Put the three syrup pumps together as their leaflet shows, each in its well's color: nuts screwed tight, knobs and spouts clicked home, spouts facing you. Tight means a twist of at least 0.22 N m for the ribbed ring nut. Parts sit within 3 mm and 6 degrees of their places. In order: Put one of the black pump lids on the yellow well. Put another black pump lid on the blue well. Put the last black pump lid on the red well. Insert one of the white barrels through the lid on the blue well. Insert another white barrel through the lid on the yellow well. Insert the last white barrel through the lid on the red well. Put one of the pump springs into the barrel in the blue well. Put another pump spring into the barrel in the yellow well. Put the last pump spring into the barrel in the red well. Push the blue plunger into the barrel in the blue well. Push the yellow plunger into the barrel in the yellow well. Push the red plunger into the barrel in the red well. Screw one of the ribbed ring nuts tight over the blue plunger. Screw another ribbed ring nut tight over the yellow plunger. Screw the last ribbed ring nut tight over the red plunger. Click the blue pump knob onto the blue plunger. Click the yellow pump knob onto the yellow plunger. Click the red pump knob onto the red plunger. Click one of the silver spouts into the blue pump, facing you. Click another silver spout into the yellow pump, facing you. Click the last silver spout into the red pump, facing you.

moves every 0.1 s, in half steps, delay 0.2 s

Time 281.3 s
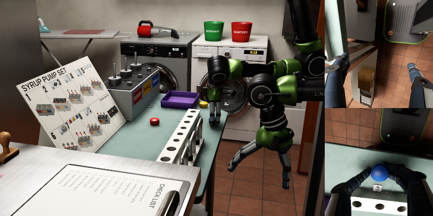C520 R545628572500600500498500400036t500473646i512526646m488526646e630570562 L560621455475597506593525475126t500575645i512426647m488426647e638545431

Rt500525490i500480494m500481494
R500498502t500519493i500483494m500484495
R495482505t500516495i500484495m500485496
R487464514t500514496i500486496m500487497
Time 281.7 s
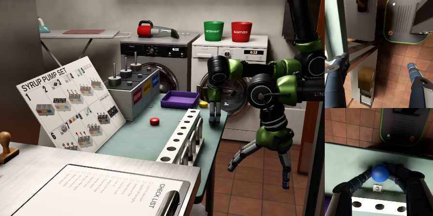C520 R545628572500600500498500400028t500478644i512524646m488524646e630570562 L560621455475597506593525475126t500575645i512426647m488426647e638545431

R467440535t500512496i500487496m500488497
R449424556t500511497i500489497m500490497
R431414575t500510497i500490497m500491497
R419412585t500509498i500491498m500492498
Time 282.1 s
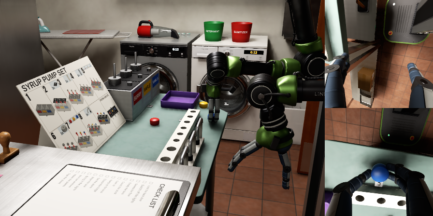C520 R544624574500600500498500400029t500477644i512524646m488523646e629570561 L560621455475597506593525475126t500575645i512426647m488426647e638545431

R414412590t500508498i500492498m500493498
R412414594m500494498
R412414594t500508498i500493498
R412416594t500507498m500495499
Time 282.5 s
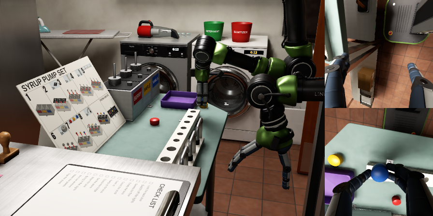C520 R532611586500600500498500400029t500477645i512524646m488523646e615574557 L560621455475597506593525475126t500575645i512426647m488426647e638545431

R410416591
R408418593m500494499
R406420593
R406424595
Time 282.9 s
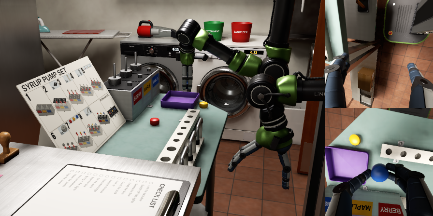C520 R518598600501600500498500400030t500477645i512524646m488524646e594575560 L560621455475597506593525475126t500575645i512426647m488426647e638545431

R405428599
R406434601
R406438603
R404442602
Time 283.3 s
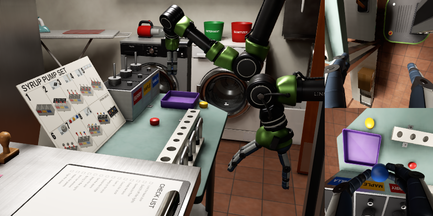C520 R503586615501600500498500400030t500477645i512524646m488524646e573572569 L560621455475597506593525475126t500575645i512426647m488426647e638545431

R404444604t500506499i500494499m500495499
R403448606
R405450609
R405456609t500505499i500495499m500496499
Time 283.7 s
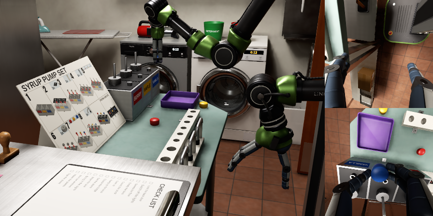C520 R488577631501600500498500400030t500476645i512524646m488524646e555563580 L560621455475597506593525475126t500575645i512426647m488426647e638545431

R407462607t500504499i500496499m500497499
R410472602t500503499i500497499m500498499
R428488584t500502499i500498499m500499499
R447504559m500499500
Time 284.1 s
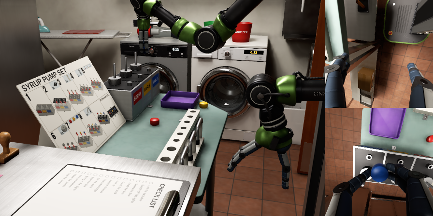C520 R473570648501600500498500400030t500476645i512524647m488524646e541549591 L560621455475597506593525475126t500575645i512426647m488426647e638545431

R472510533t500504499i500496499m500497500
Rt500508498i500493498m500494499
Rt500513496i500489497m500490497
R500498500t500512496
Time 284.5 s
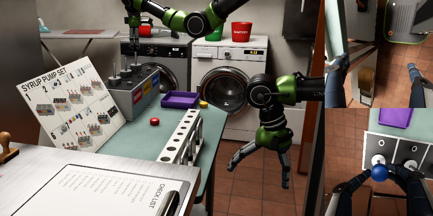C520 R463570659501600500498500400031t500476645i512524646m488524646e533537598 L560621455476597506593525475126t500575645i512426647m488426647e638545431

Rt500510497i500490498m500492498
R500498498500500502500t500509498i500492498m500493498
Rt500508498
Rt500507498i500493498m500494498
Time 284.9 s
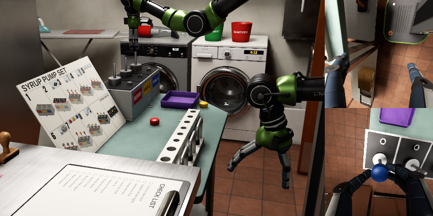C520 R462570660501600500498500400029t500477645i512523646m488523646e533537599 L560621455475597506593525475126t500575645i512426647m488426647e638545431

R502500498t500506499i500494499m500495499
R505506497t500505499m500496499
R505512497i500495499
R505518497t500505499m500497500
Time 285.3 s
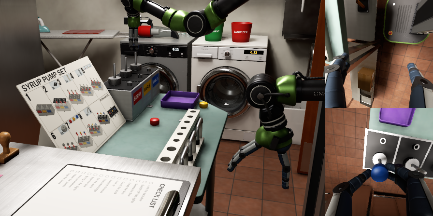C520 R462570660500600500498500400030t500476645i512524646m488523646e533537599 L560621455475597506593525475126t500575645i512426647m488426647e638545431

R503520496t500504499i500496499
R503522496t500503499i500497499m500498499
R502520498m500498499
R502514498t500502500i500498500m500499500
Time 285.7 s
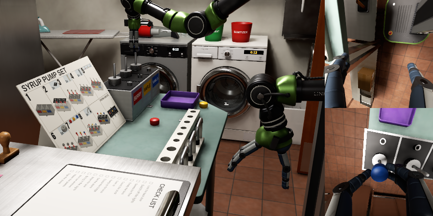C520 R462573660500600500498500400030t500476645i512524647m488524647e534538598 L560621455476597506593525475126t500575645i512426647m488426647e638545431

Rt500504499i500496499m500497499
Rt500507498i500494498m500495499
Rt500506499
Rt500505499i500495499m500496499
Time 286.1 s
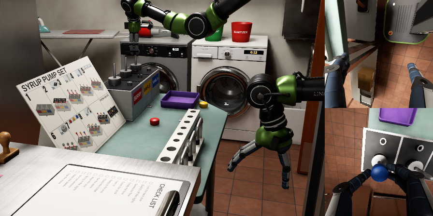C520 R462576659500600500498500400031t500476645i512524647m488524646e534539598 L560621455476597506593525475126t500575645i512426647m488426647e638545431

hold
Ri500496499m500497499
Rt500503499i500497499
R502498498m500498499
R505498497
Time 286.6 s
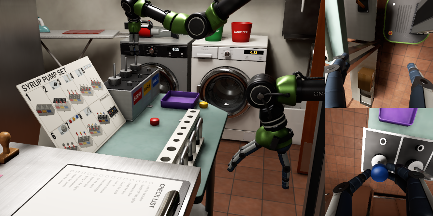C520 R462576659500600500498500400031t500476645i512524646m488524646e534539598 L560621455475597506593525475126t500575645i512426647m488426647e638545431

Rt500505498i500495499m500496499
Rt500508498i500493499m500494499
Rt500510497i500491498m500492498
Rt500511497i500490498m500491498
Rt500510497m500492498
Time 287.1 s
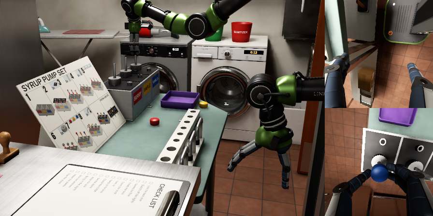C520 R463576659500600500498500400030t500476645i512524646m488524646e534539598 L560621455475597506593525475126t500575645i512426647m488426647e638545431

Rt500509498i500492498m500494499
R502496498t500504499i500496499m500497499
Rt500501500i500500499m500499500
Rt500499500i500502500m500501500
Rt500497500i500503500m500503500
R502496498m500503500
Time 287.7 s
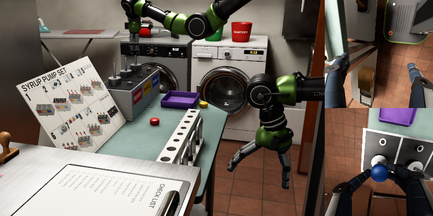C520 R463576659500600500498500400031t500476645i512524646m488524646e534539598 L560621455476597506593525475126t500575645i512426647m488426647e638545431

Ri500502500
Rt500498500
Ri500501500
R500494498i500501500m500501500
R500484498t500499500
R500474498
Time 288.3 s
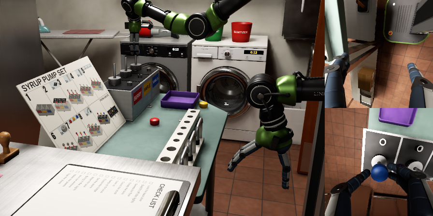C520 R463575659500600500498500400038t500472645i512527646m488527646e534539598 L560621455476597506593525475126t500575645i512426647m488426647e638545431

R502466498
R503468496t500508500i500492500m500492500
R503474496t500512500i500488500m500488500
Rt500512500i500488500m500488500
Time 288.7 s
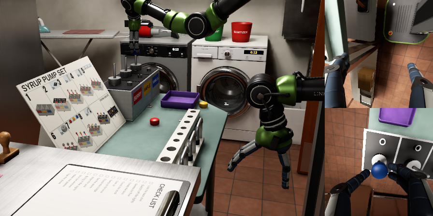C520 R463573659500600500498500400039t500471645i512528647m488528646e534538598 L560621455475597506593525475126t500575645i512426647m488426647e638545431

Rt500505499i500496499m500496499
R500498498t500520491i500484494m500484494
R500500500t500506498i500495499m500496499
R500504500t500515493i500487495m500487495
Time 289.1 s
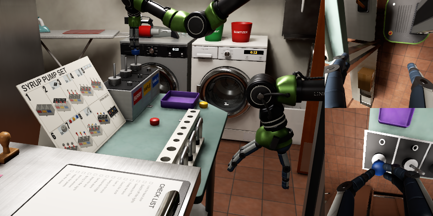C520 R463570659500600500498500400016t500483645i512516646m488516646e533538598 L560621455475597506593525475126t500575645i512426647m488426647e638545431

R502508498t500496503i500502502m500502502
R502512498t500490505i500506503m500506503
R502518498i500508504
R502526498t500491504i500509504m500508504
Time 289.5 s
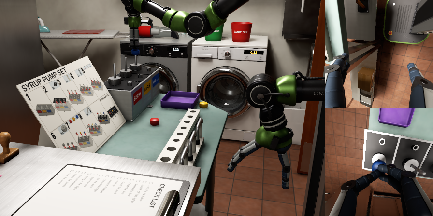C520 R462570659500600500498500400000t500496640i512506643m488507643e533538598 L560621455475597506593525475126t500575645i512426647m488426647e638545431

R502534498i500509503m500508503
R502540498t500499500i500510504m500509504
R502544498i500512505m500511505
Ri500513505m500512505
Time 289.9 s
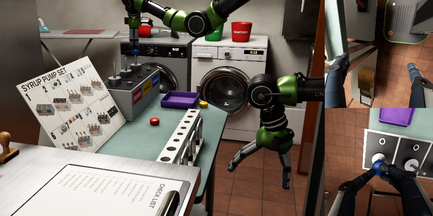C520 R462570659499600500498500400007t500484646i512509644m488509644e533538598 L560621455475597506593525475126t500575645i512426647m488426647e638545431

R504542501i500514506m500513506
Ri500515506m500514506
Ri500516507m500515506
Ri500517507m500516507
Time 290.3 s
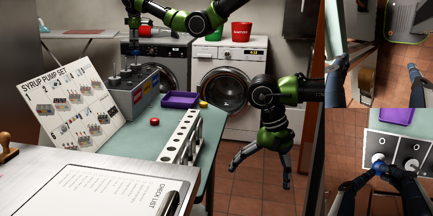C520 R462571659498600501498501400008t500484645i512509643m488510644e533538598 L561621455475597506593526475126t500575645i512426647m488426647e638545431

Ri500518507m500517507
Ri500519508m500517507
R504538499t500497500i500523507m500521507
R503528496i500524507m500522507
R503516496t500498500i500525507m500523506
R503502494i500524506m500522506
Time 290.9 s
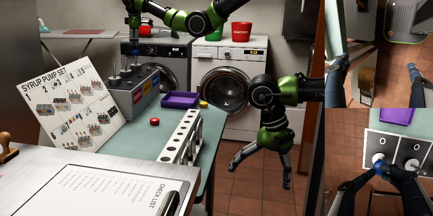C520 R462570659498600501498501400012t500483645i512512645m488513645e533538599 L561621455475597506593526475126t500575645i512426647m488426647e638545431

R514492490i500522505m500519504
R532486481m500493498
R558480470i500494498m500485496
R592494452502502500500i500484496m500486496
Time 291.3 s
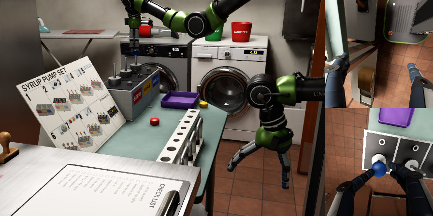C520 R463571659500600499498499400034t500482645i512533651m488534651e533538598 L560621455476597506594525475126t500575645i512426647m488426647e638546431

R614514442t500491500i500493496m500501498
R626530435t500484500i500506497m500512499
R628542434498502498500
R630548434498504498500
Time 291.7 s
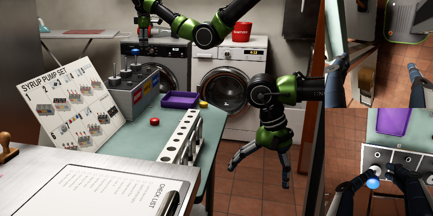C520 R476570652499600501497501400029t500477646i512524647m488522647e541548594 L560621455475597506593525475126t500575645i512426647m488426647e638545431

R628554434i500503500
R628560434500504500500
R624568435500504500500m500501500
R619576436498506500500
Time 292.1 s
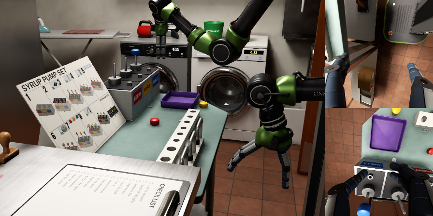C520 R496577642500600500496500400049t500466646i512532646m488532647e557562585 L560621455476597506594525475126t500575645i512426647m488426647e638545431

R613584439498506498500
R606590442498506498500
R604596444500506498500
R602598443
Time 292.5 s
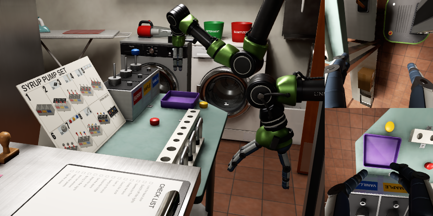C520 R514589633500600500493500400050t500466645i512533647m488533647e575571574 L560621455475597506593525475126t500575645i512426647m488426647e638545431

R601598445500504500500
R599600447
R586594455
R563582465500502500500
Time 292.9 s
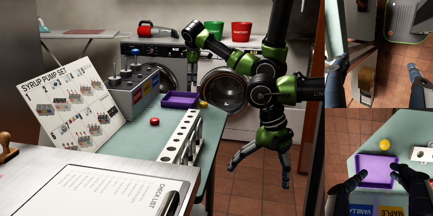C520 R530605624500600500490500400050t500466645i512533647m488533647e593575562 L560621455475597506593525475126t500575645i512426647m488426647e638545431

R538560479
R521536487
R507518495
hold
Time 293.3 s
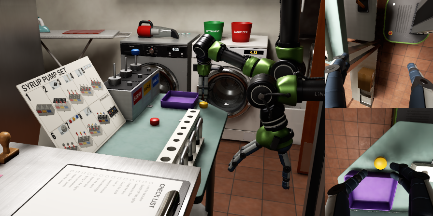C520 R540617619500600500489500401050t500466645i512533647m488533647e607575553 L560621455475597506593525475126t500575645i512426647m488426647e638545431

R500502500
hold
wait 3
R498500502
hold
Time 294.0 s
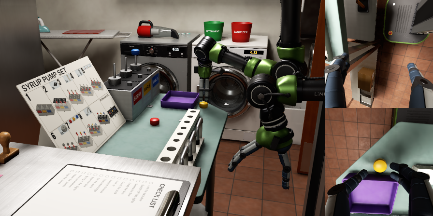C520 R540618619500600500489500401050t500466645i512533647m488533647e608575552 L560621455475597506593525475126t500575645i512426647m488426647e638545431

hold
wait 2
R502522498
R503544496
R503556496
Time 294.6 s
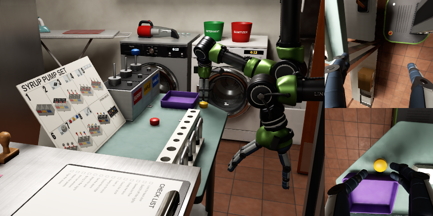C520 R540618619500600500489500401050t500466645i512533647m488533647e608575552 L560621455475597506593525475126t500575645i512426647m488426647e638545431

R501554496t500504500i500496500m500496500
R500538498t500505500i500495500m500495500
Rt500505500i500495500m500495500
R500510500t500505500i500495500m500495500
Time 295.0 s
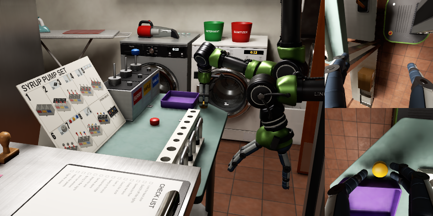C520 R540625619500600500489500401048t500467646i512532647m488532647e608575552 L560621455475597506593525475126t500575645i512426647m488426647e638545431

Rt500505500i500495500m500495500
Rt500512497i500491498m500491498
Rt500526489i500480493m500479493
Rt500530486i500476491m500476491
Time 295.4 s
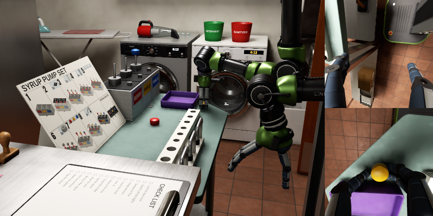C520 R540628618500600500489500401036t500473646i512526647m488526647e609574551 L560621455475597506593525475126t500575645i512426647m488426647e638545431

Rt500521492i500481494m500481494
R500496500t500513496i500486496m500486496
R500478500t500509498i500489497m500489497
R500454500
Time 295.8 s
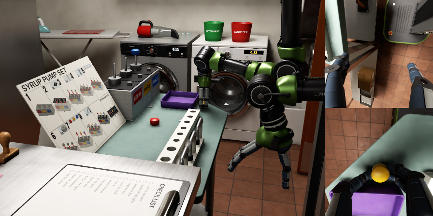C520 R540628619500600500489500401027t500479643i512523646m488523646e609574551 L560621455475597506593525475126t500575645i512426647m488426647e638545431

R496420499i500490497m500490497
R490390500498500500500t500510497i500491498m500491498
R479370502t500509497i500492498m500492498
R467362504t500508498
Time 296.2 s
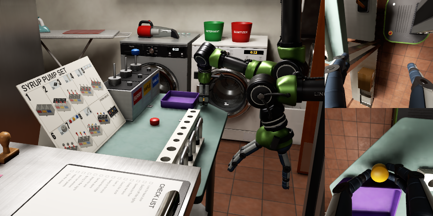C520 R540623619500600500489500401029t500477644i512523646m488523646e608575552 L560621455475597506593525475126t500575645i512426647m488426647e638545431

R455364504500498500500i500493498m500493498
R440368507
R421378508500496500500t500507498
R406390511498496500500
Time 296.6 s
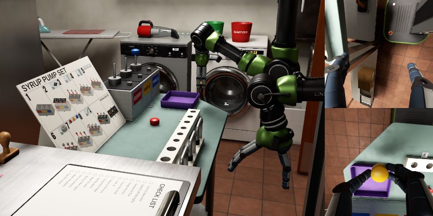C520 R536602619500600500489500401029t500477645i512523646m488523646e601575557 L560621455475597506593525475126t500575645i512426647m488426647e638545431

R390406513498494500500
R379420515500494500500
R373430518
R369434517
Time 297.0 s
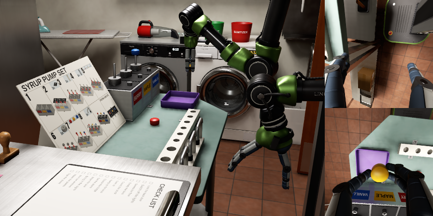C520 R523585621500600500492500400029t500477645i512523646m488523646e584574567 L560621455475597506593525475126t500575645i512426647m488426647e638545431

R367438516500500500500
R365444518
R363452518500502500500
R361460517500504502500
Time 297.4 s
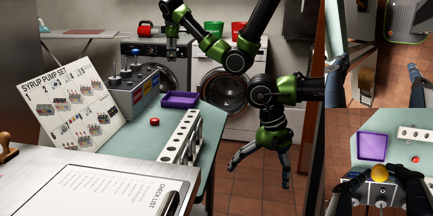C520 R502574624500600500493500400029t500477645i512523646m488523646e564568575 L560621455475597506593525475126t500575645i512426647m488426647e638545431

R359470517
R359478517500504502500
R359490517502504502500
R367500516502504502500
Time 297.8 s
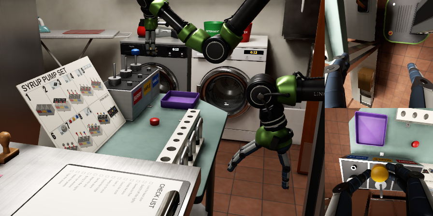C520 R480568626501600500492500400029t500477645i512523646m488523646e546557581 L560621455475597506593525475126t500575645i512426647m488426647e638545431

R392514513
R423522508
R458522505
hold
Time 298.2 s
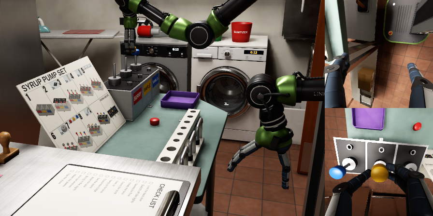C520 R459567629501600500490500401029t500477645i512523646m488523646e532544584 L560621455476597506593525475126t500575645i512426647m488426647e638545431

hold
hold
hold
hold
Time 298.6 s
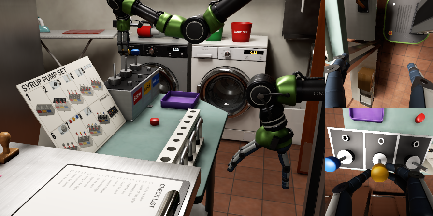C520 R454570630500600500490500401029t500477645i512523646m488523646e529541584 L560621455475597506593525475126t500575645i512426647m488426647e638545431

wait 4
R505504497
R507512497
R505518497
R504520499
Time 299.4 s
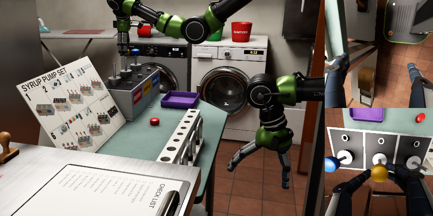C520 R454570630500600500490500401029t500477645i512523646m488523646e529541584 L560621455475597506593525475126t500575645i512426647m488426647e638545431

R502520498
R502520498
R502514498
hold
